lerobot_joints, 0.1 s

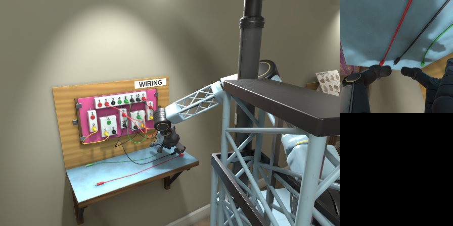R joints -76 61 62 97 -98 70 36, -180 777 780, 27 52 -81, -76 63 15, 21, tips 0 -24 157, 30 125 157, 0 21 160, -30 122 160. Torso joints 335. Base. Camera -369 -365 1342, 15 95 -29, 99 -16 -1
{"j1.pos": -76.3, "j2.pos": 60.5, "j3.pos": 61.6, "j4.pos": 96.7, "j5.pos": -97.9, "j6.pos": 69.9, "j7.pos": 36.1, "grip.pos": 14, "thumb_x.pos": 0.0, "thumb_y.pos": -23.7, "thumb_z.pos": 157.5, "index_x.pos": 30.3, "index_y.pos": 124.6, "index_z.pos": 157.0, "middle_x.pos": 0.0, "middle_y.pos": 21.1, "middle_z.pos": 159.9, "ring_x.pos": -30.3, "ring_y.pos": 121.6, "ring_z.pos": 159.8, "t1.pos": 335.1, "forward.pos": 0.0, "left.pos": 0.0, "turn_left.pos": 0.0}

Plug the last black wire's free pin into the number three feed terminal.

{"j1.pos": -78.7, "j2.pos": 61.3, "j3.pos": 60.9, "j4.pos": 93.4, "j5.pos": -94.8, "j6.pos": 75.2, "j7.pos": 41.9, "grip.pos": 14, "thumb_x.pos": 0.0, "thumb_y.pos": -24.1, "thumb_z.pos": 158.1, "index_x.pos": 30.3, "index_y.pos": 124.5, "index_z.pos": 156.5, "middle_x.pos": 0.0, "middle_y.pos": 21.4, "middle_z.pos": 159.7, "ring_x.pos": -30.3, "ring_y.pos": 125.6, "ring_z.pos": 155.8, "t1.pos": 334.1, "forward.pos": -0.1, "left.pos": 0.0, "turn_left.pos": 0.0}
